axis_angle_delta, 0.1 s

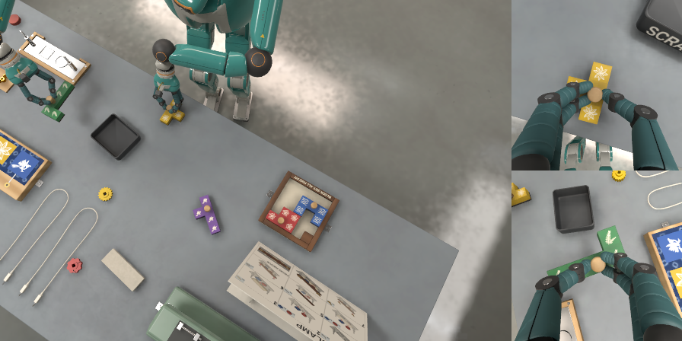R 564 -412 165, 28 40 -87, 83 -56 1, 11, tips 0 -15 145, 12 13 146, -12 13 147. L 468 -52 47, 41 -3 -91, -8 -100 0, 11, tips 0 14 145, 12 -13 146, -12 -15 147. Base. Camera 986 378 1283, -27 -5 -96, -20 98 0

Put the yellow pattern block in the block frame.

right position: 0.0 0.0 0.0; gripper: 0.0; thumb: 0.0 2.7 -1.5; index: 0.0 -2.3 -1.2; middle: 0.0 -2.5 -1.2
left position: 0.0 0.0 1.9; gripper: 0.0; thumb: 0.0 -2.9 -1.6; index: 0.0 2.2 -1.1; middle: 0.0 2.4 -1.1
